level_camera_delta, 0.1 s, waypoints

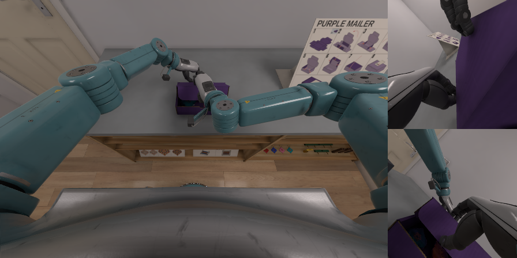R 18 383 363, -13 84 53, -20 -55 81, 47, tips 15 16 124, 21 78 126, 4 78 125. L 1 467 499, 20 98 6, -94 20 -29, 0, tips 14 -42 124, 22 -51 125, 4 -50 125. Base. Head 0 63. Camera 1278, 0 89 45, 100 0 0

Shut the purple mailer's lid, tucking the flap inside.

R500522513497500499499t499500501i500500500 L499500500500499500500t501497499i500502499m500501500 B500500500 E499499
